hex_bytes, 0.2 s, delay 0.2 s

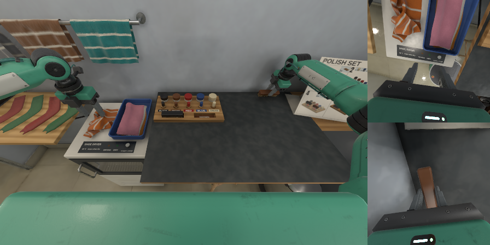R 538 486 624, 1 98 21, 0 21 -98, 31. L -380 384 348, 0 100 0, 100 0 0, 58. Base. Head 0 52. Camera 1394, 0 79 61, 100 0 0

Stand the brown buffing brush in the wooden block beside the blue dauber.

7138907BB7BA7FA802CA080080080080080080079F800800800800800
